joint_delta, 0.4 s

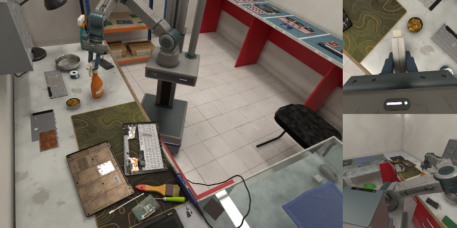R joints 105 56 92 110 -62 56 -169, 459 -335 957, 42 -4 -91, -10 -100 1, 24. Torso joints 434. Base. Camera 1351 145 1615, -71 -3 -71, -16 98 12

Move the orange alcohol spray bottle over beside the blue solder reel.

R503492508493507510496494
